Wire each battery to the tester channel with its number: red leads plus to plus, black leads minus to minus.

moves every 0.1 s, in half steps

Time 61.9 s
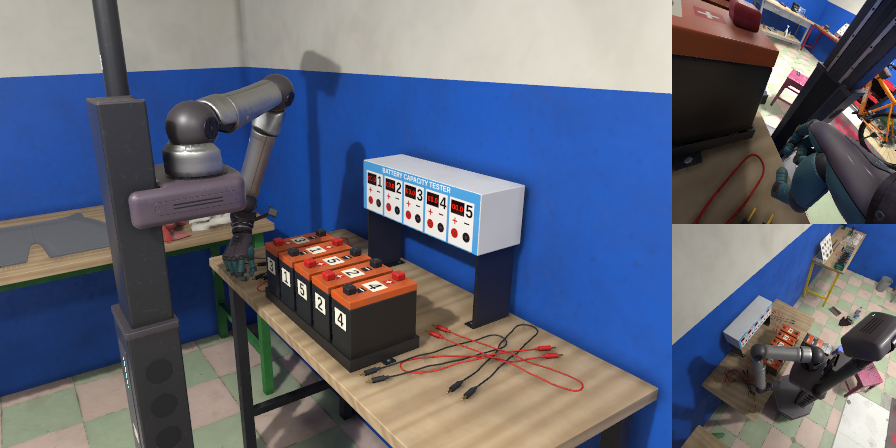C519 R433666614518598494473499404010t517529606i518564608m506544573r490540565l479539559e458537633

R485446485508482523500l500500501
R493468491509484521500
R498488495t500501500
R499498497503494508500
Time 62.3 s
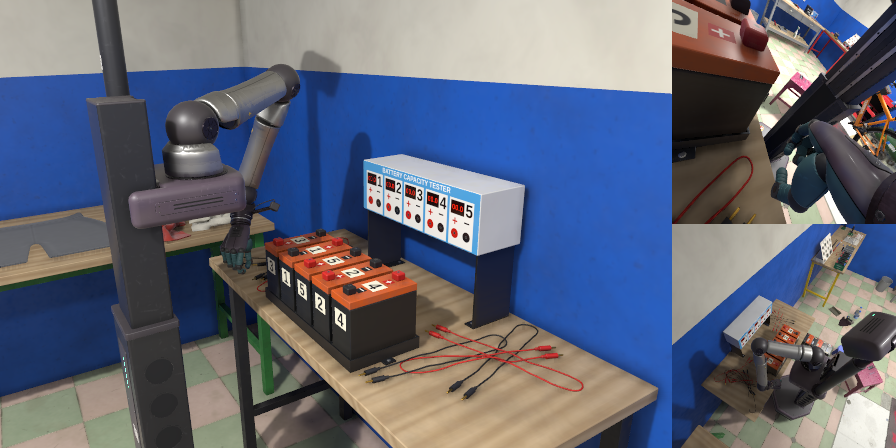C519 R431661613508600498481500402010t517530606i518565608m506544574r490540566l478539559e462530630

R499502497
hold
hold
hold
R518518494t500496500i499503500
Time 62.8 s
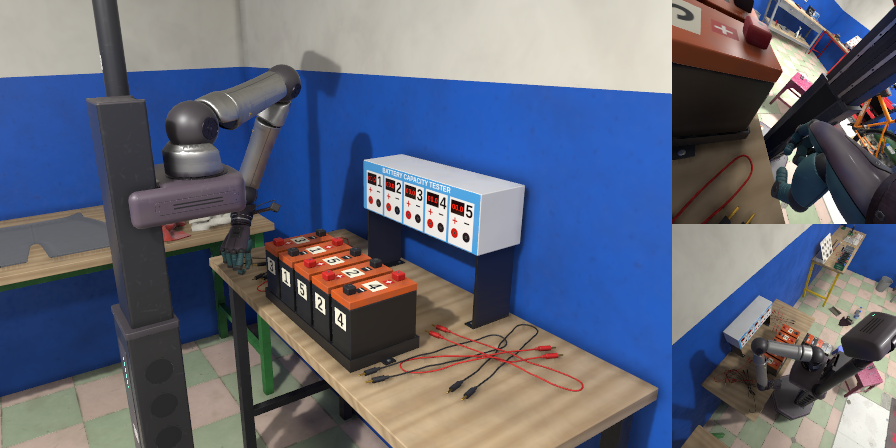C519 R431661613507600499481500402009t517530606i518565608m506544574r490540566l478539559e463530629

R537538490
R552562485e518552499
R555576484i500501500
R542574487
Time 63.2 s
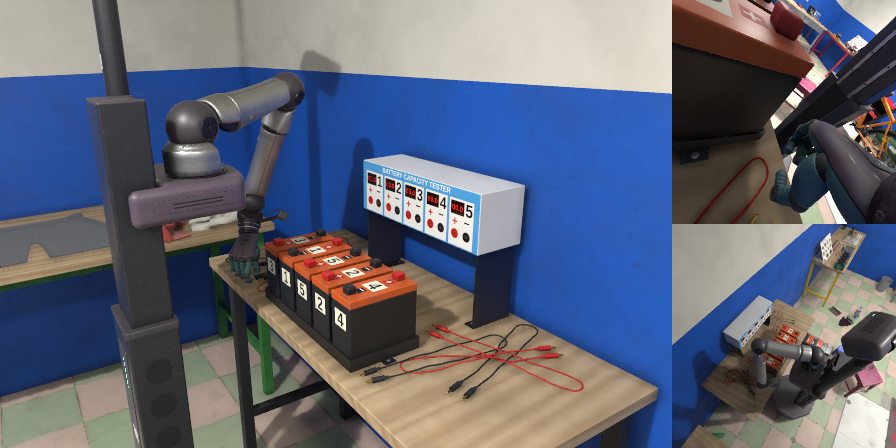C519 R437669612507600498481500402014t517526606i517568608m506544574r490540566l478539559e466536629

R525562491
R511540494
hold
hold
